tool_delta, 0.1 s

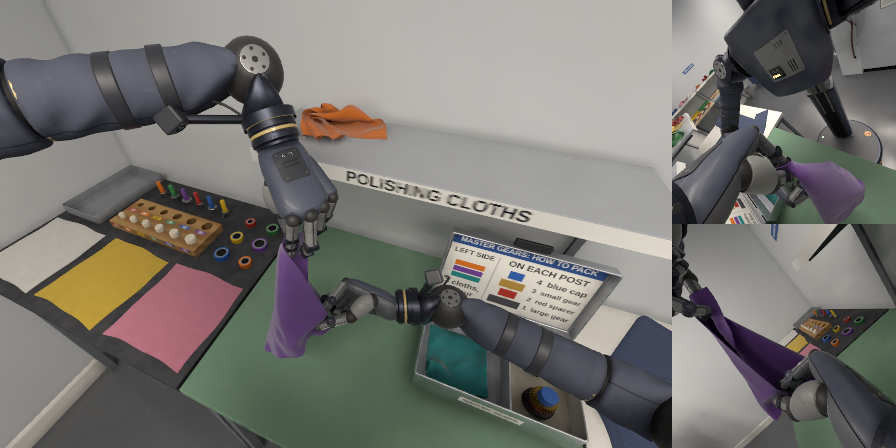R -28 467 257, -83 16 -53, -54 0 84, 0, tips 16 39 125, 26 46 124, 7 49 126, -10 41 57, -21 41 52. L -56 300 276, -1 100 0, -54 0 84, 0, tips 14 -41 125, 23 -48 125, 6 -52 126, -10 -43 56, -22 -42 51. Head 0 43. Camera 721, 0 68 73, 100 0 0

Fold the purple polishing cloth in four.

R498500492502496500501t503531486i493489495m497485491r499500499l500501499 L502503501500500491500t504469485i496514494m498517491r500500500l500500500
